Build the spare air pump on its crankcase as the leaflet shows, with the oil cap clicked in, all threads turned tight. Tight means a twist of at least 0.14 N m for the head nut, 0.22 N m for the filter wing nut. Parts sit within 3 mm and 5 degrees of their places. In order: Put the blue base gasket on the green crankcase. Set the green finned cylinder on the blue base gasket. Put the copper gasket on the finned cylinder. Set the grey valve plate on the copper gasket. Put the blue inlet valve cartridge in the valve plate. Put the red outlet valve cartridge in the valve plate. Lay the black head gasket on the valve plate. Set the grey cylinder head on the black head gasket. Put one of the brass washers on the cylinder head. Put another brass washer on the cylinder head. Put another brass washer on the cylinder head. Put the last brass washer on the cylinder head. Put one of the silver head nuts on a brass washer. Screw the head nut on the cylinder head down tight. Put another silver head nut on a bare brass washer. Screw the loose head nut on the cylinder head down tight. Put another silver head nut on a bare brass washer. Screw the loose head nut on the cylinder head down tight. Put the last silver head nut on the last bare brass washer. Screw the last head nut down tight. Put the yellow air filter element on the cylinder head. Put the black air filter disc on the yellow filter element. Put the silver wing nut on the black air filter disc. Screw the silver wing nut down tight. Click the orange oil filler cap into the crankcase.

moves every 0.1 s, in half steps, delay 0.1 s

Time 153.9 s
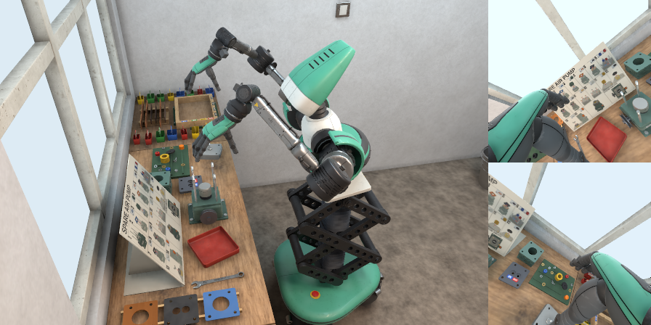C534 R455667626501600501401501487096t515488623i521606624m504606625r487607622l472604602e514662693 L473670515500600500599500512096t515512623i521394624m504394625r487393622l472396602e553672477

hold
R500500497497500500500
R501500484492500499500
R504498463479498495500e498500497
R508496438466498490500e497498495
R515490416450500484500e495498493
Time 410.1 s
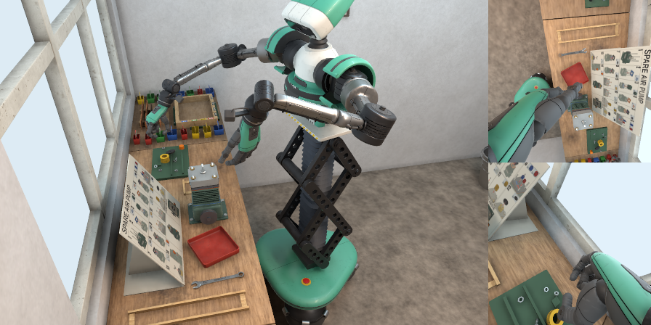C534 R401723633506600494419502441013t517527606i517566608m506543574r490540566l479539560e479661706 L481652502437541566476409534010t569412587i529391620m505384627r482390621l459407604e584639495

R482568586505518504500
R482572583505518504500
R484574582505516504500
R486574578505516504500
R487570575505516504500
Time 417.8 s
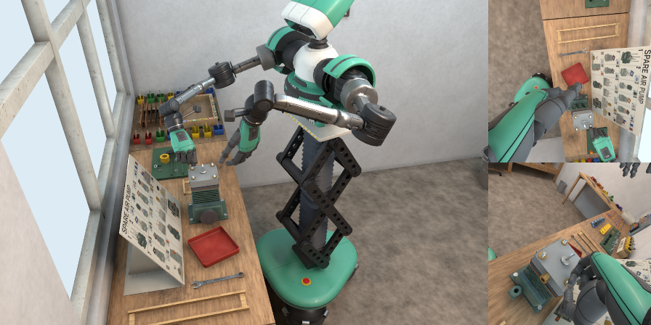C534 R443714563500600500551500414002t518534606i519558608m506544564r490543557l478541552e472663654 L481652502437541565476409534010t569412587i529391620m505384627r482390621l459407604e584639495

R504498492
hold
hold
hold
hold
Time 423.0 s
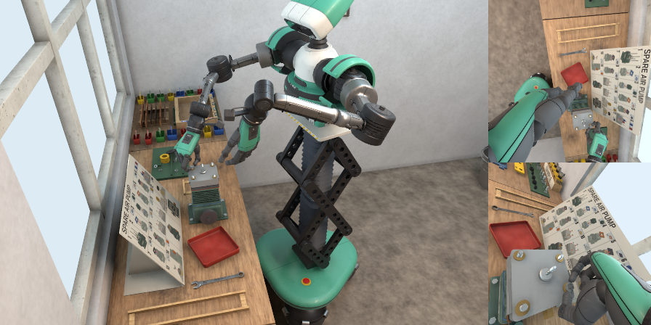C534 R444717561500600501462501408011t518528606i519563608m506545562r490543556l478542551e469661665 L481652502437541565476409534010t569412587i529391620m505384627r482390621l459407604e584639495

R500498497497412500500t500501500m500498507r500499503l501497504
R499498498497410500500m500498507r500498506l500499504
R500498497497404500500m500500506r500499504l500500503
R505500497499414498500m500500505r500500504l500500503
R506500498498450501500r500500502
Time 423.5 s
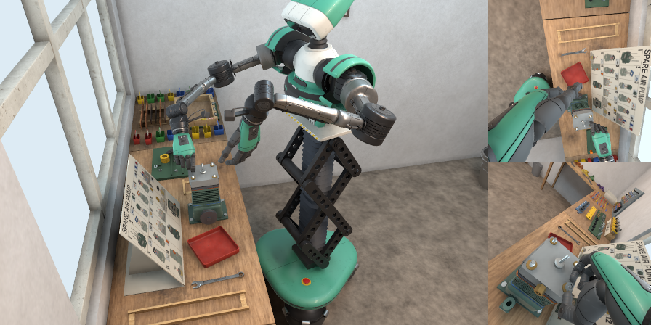C534 R444716560500600500542500409010t518529606i518565608m506544572r490541562l478540556e473663650 L481652502437541565476409535010t569412587i529391620m505384627r482390621l459407604e584639495

Rr500500502l500500502
Ri500499500r500500502
Rr500500502l501500501
hold
Rr500499501
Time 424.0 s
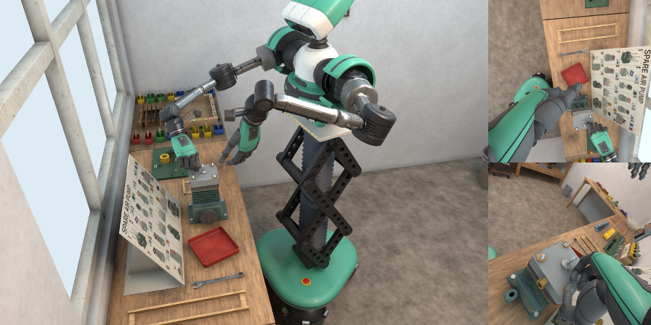C534 R444716560499600499554500416010t518529606i518564608m506543574r490541566l479540559e473663648 L481652502437541565476409535010t569412587i529391620m505384627r482390621l459407604e584639495

R496500498
hold
hold
hold
R501500502502502499500t499505500i500496500
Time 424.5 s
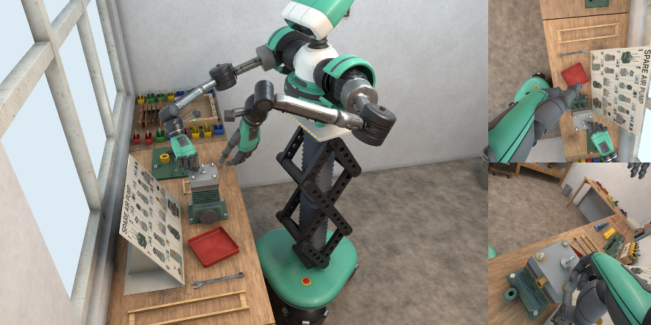C534 R443716560499600499554500416009t518529606i518564608m506543574r490540566l479540559e473663648 L481652502437541566476409534010t569412587i529391620m505384627r482390621l459407604e584639495

Ri500495500
R500498500500506500500
R500498500498512501500t501500500i500495500
R500500500500528500500t501497500i501495500e491500536
R498500501500546500500i500497500
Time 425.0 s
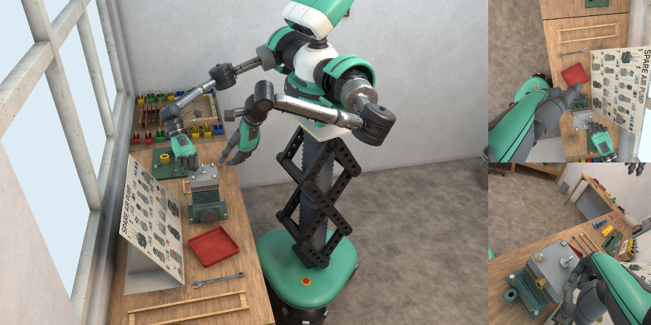C534 R443716560499600500550500413003t517533607i518559608m506543574r490540566l479540559e473663650 L481652502437541566476409534010t569412587i529391620m505384627r482390621l459407604e584639495

R497498502500566500500t500504498i500498498m500500499r500500499
R498498504500580500500t500509496i501494496m500500497r500500497l500500498
R498498504500584500500t501512495i502491494
R500498503500584500500t501509495i502490494m500500497r500500497l501500497e497500531
R498498501500586500500t501510496i502489494m500500497r500500497e506522515
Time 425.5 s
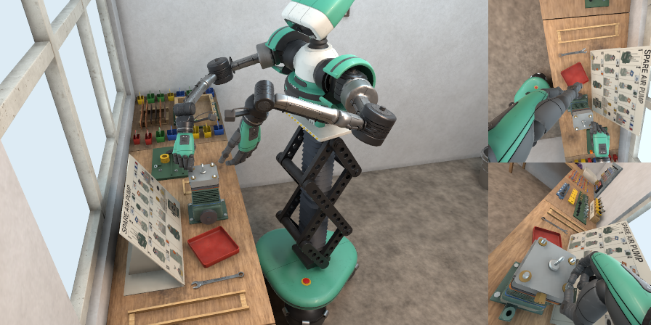C534 R443717560499600501492501400002t518534606i518558608m507543572r490540564l479540558e470662664 L481652502437541566476409534010t569412587i529391620m505384627r482390621l459407604e584639495

R498498501498592501500m500500497r500500497l501500498
R498496501498596501500m500500497r500500497l500500498
R500498500500598500500m500500497r500500497l500500498
R500498500500600500500
R501498502500602500500m500500497r500501497l500501498e516504428
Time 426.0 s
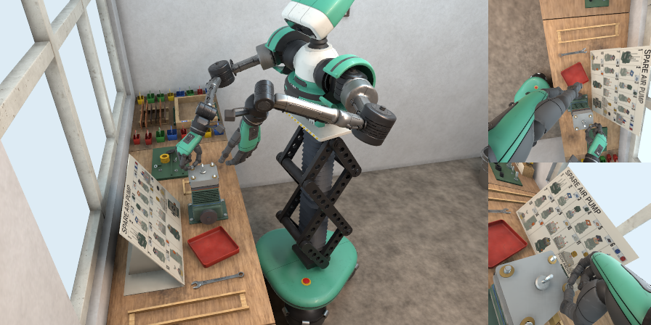C534 R444717561500600500415500447001t518534606i518557608m507544567r491540560l479540554e472667658 L481652502437541565476409534010t569412587i529391620m505384627r482390621l459407604e584639495

R501498502500592500500e516494425
R500498500503564500500
R500498500503536500500m500501498r499501499l500501499
hold
hold
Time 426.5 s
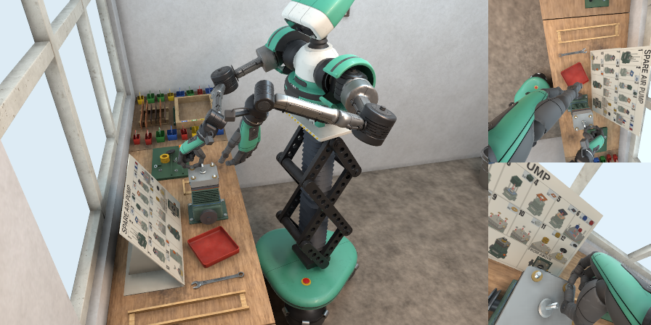C534 R444717561500600500400500502001t517534606i518557608m507544564r490541557l479541552e475667646 L481652502437541566476409534010t569412587i529391620m505384627r482390621l459407604e584639495

Rr500502499l500501499
hold
Rt501506497i501493496r500501500
R500498500500496500500t500502499i500498499r500499500l500499501
R500498500500480500500t500499500i500501500
R499498498500438500500t500498500i500501500r500499500
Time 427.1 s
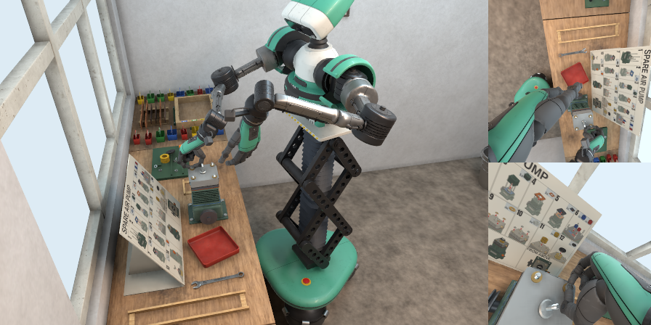C534 R444717561500600500400500497003t517534606i518558609m507545563r490542556l478541552e475667647 L481652502437541566476409534010t569412587i529391620m505384627r482390621l459407604e584639495

R497500500500402500500t500497500i500502499e476488580
R498500501500386500500t500497500i500502499
R501500502499386498500t500495500i499506499m500499503r500499502l501500502
R500500500499396498500m500499506l501498503e489480547
R499500498497406500500t500499500m500500507r500499506l501498503
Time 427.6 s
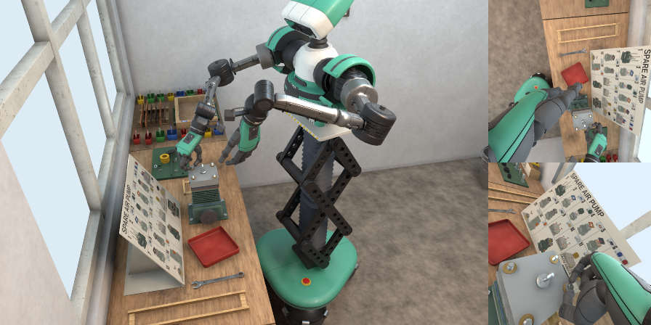C534 R444717561500600501444501417011t517528606i518564608m507544565r490540558l478541553e470663664 L481652502437541565476409535010t569412587i529391620m505384627r482390621l459407604e584639495

R500498497497410500500t500502500i500501500m500500506r500500504l501498503
R500498497499412498500m500500506r500500503l501499503
R500500497499412498500r500500502l500500502
R502502499499408498500r500500502l500500502
R504502499499402498500r500500502l500500502
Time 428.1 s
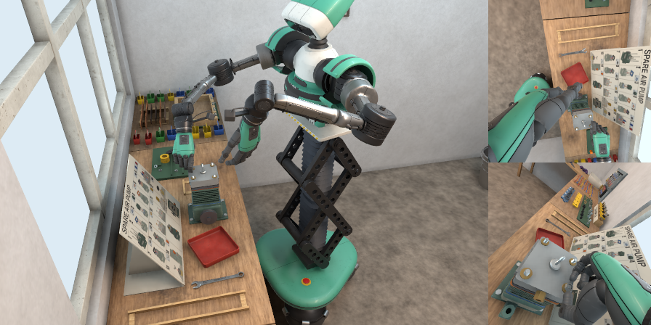C534 R443717560500600501514501401010t517529606i518565608m507543574r490540563l479539557e470663661 L481652502437541565476409534010t569412587i529391620m505384627r482390621l459407604e584639495

R506500498497424500500r500500502e513486425
R505498497497464500500r500500502
Rl500500501
R500500503501498502500
hold
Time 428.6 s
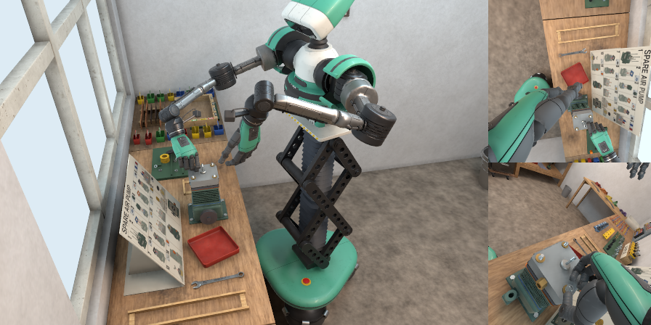C534 R444717560500600499554499416009t517530606i518565608m507543574r490540566l479539559e473662648 L481652502437541566476409534010t569412587i529391620m505384627r482390621l459407604e584639495

hold
R500500500500502500500t500505500i500495500
hold
R498500501500506500500i500495500
R500498500500510500500t501498500i501495500
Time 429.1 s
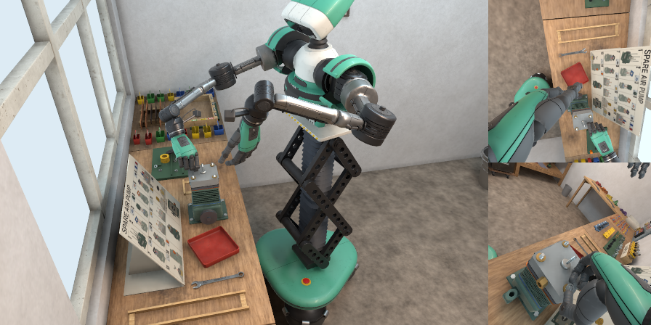C534 R444717560500600500554500416005t517532607i518561608m507543574r490540566l479539560e473662648 L481652502437541566476409534010t569412587i529391620m505384627r482390621l459407604e584639495

R500498500500520500500t500497500i500495500
R500500500500538500500i500495500
R498500501501558502500t500502498i500498498
R498500504500574500500t501507497i501495496m500500497r500500498l501501498e485488562
R498498504500584500500t501511495i502492494r500500497
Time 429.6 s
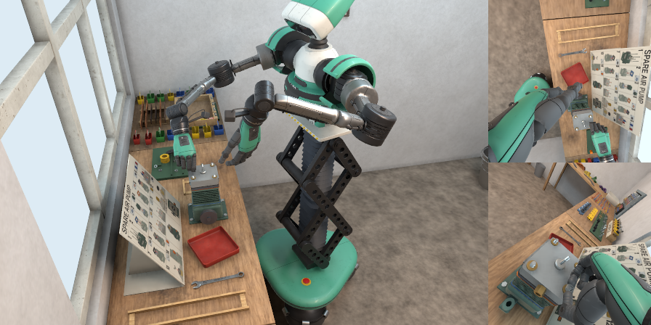C534 R444717560499600501521501402004t517531606i518557608m507543574r490540566l479539559e471663657 L481652502437541566476409534010t569412587i529391620m505384627r482390621l459407604e584639495

R500498503500586500500t501510496m500500497l501500497e493488539
R500498503497584500500t501510496i502489494m500500497r500500497l500500497e503520525
R498496501497588500500m500500497r500500497
R498498501500594500500m500500497l500500498
R500498503500598500500m500500497r500500497l501501498
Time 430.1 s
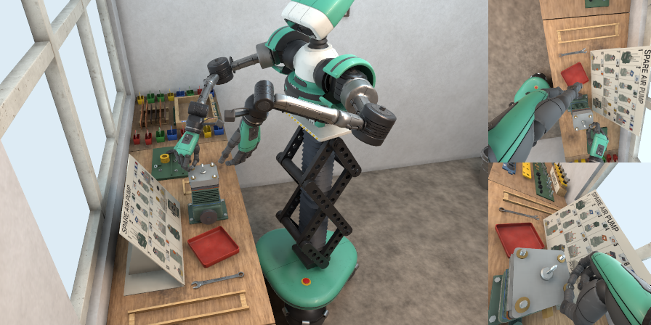C534 R444717561500600500446500416001t518534606i518557608m507544569r491540561l479539555e470663666 L481652502437541566476409534010t569412587i529391620m505384627r482390621l459407604e584639495

R500498503500600500500
R500498503500602500500m500500497r500501497l500501498
R500498503500600500500e518502421
R501498502501576502500
R501498502501544502500m500501498r499501499l500501498
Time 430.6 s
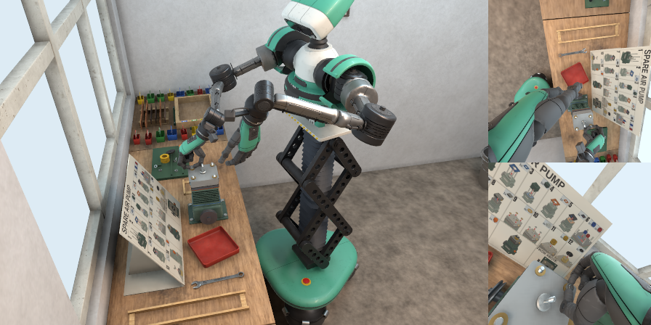C534 R444717561500600500400500490001t518534606i518557608m507544565r491541558l479541553e473666651 L481652502437541565476409534010t569412587i529391620m505384627r482390621l459407604e584639495

R500498503500520500500
hold
Rr500501499
hold
Rt500508496i502491494
R500498503500496500500t500503499i501496498
R498498501500490500500t500499500i500501500r500499501
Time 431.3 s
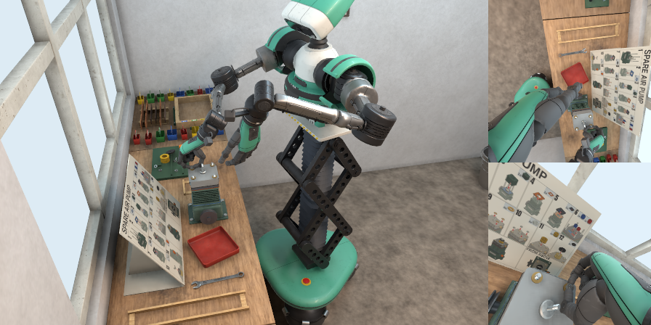C534 R444717561500600500400500504002t518534606i519557608m507545563r490542556l478542551e475666646 L481652502437541566476409534010t569412587i529391620m505384627r482390621l459407604e584639495

R498498501500456500500
R497498500500414500500t500498500i499502500e475488573
R497500500500388500500t500497500i500502500
R498500501500382500500t500495500i500505500m500500501l500500501
R499498498499392498500t499495500i499505499m500499505r500499504l500499503e489482554
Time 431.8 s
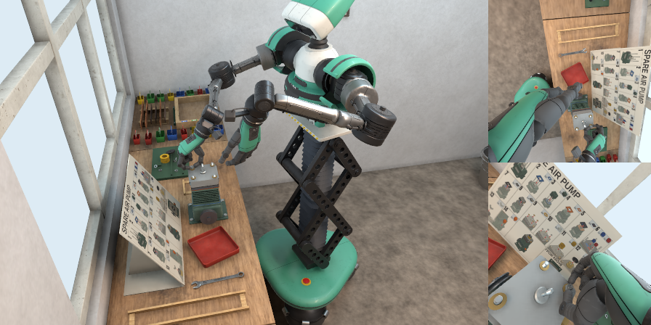C534 R443717561500600501418500443007t518531606i518560609m507545563r490541557l478541551e470664662 L481652502437541566476409534010t569412587i529391620m505384627r482390621l459407604e584639495

R500498497497404500500t499498500i499504499m500500506e491476533
R502498496497410500500t500502500m500500506l501498505
R500498497499412498500m499500506r500500505l500499504
R500498497499414498500t500502500m499499505
R502500499497412500500l500500503
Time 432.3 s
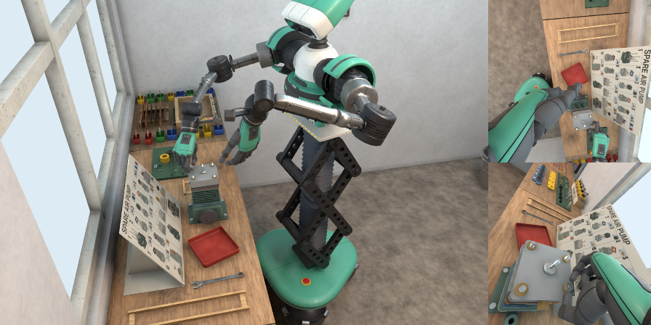C534 R443717560499600501490501401010t518529606i518565608m506544572r490540563l478539557e470662663 L481652502437541565476409534010t569412587i529391620m505384627r482390621l459407604e584639495

R502500499497404500500m500500502r500500502
R503500498499408498500i500499500
R505500497499444498500
R503500498498480501500
R500500503
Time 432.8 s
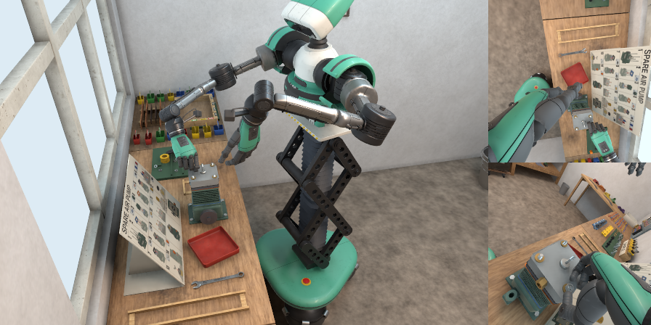C534 R444717560500600500553499415009t517530607i518564608m506543574r490540566l478539559e473663648 L481652502437541565476409534010t569412587i529391620m505384627r482390621l459407604e584639495

hold
hold
hold
Rt500505500i501495500
R500500500500504500500
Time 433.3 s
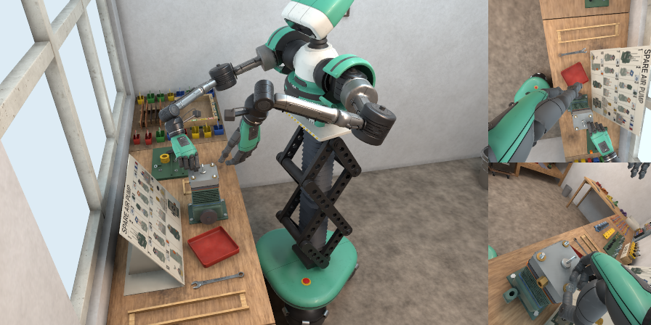C534 R444717560500600499554500416009t517530607i518564608m506543574r490540566l478539559e473663648 L481652502437541565476409534010t569412587i529391620m505384627r482390621l459407604e584639495

R500500500500508500500i500495500
R500498500500512500500t500498500i500495500
R500498500500526500500i500495500
R500500500500546500500t500499499i500499499e487500551
R497500502501568502500t501505497i501497497m500500499r500500499
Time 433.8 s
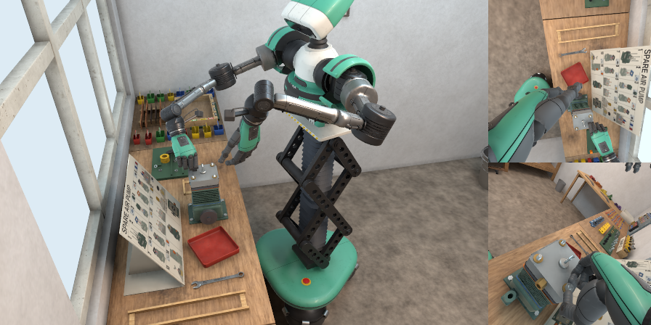C534 R444717560500600500540500408005t517531607i518557609m506543574r490540566l478539559e472664655 L481652502437541566476409534010t569412587i529391620m505384627r482390621l459407604e584639495

R496498505500582500500t501510495i501494495m500500497r500500497l501500497
R498498504499586498500t502511495i502491495
R501498502499586498500t501509496m500500497r500500497e499506530
R501496502500588500500t501509497i502489495m500500497r500500497l500500498e506526513
R500496500500592500500m500500497l500500498
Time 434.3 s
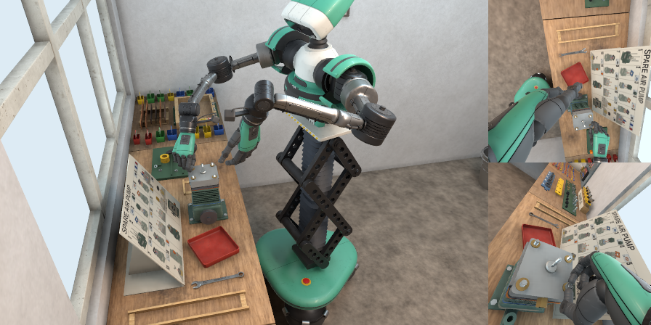C534 R443717561500600500468500405001t518534605i519558608m506544571r490540562l479539556e470664666 L481652502437541566476409534010t569412587i529391620m505384627r482390621l459407604e584639495

R500498500500596500500t501509496i502488494m500500497r500500497l500501498
R501498502500600500500t501510495m500500497r500500497l501501498
R501498502500600500500
R501498502500602500500m500500497r500501498l500501498e516504425
R501498502502590499500e517494423
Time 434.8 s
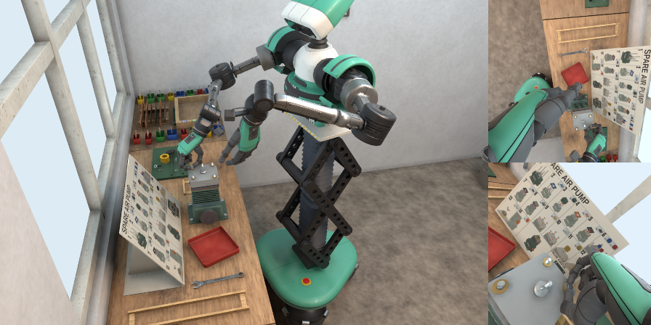C534 R444717561500600500406500465001t518534606i520557608m506544566r491540559l479540553e473668654 L481652502437541565476409534010t569412587i529391620m505384627r482390621l459407604e584639495

R500498500503562500500
R500498500503532500500m500501498r499501499l500501499
R500498500502514499500
hold
Rr500501499
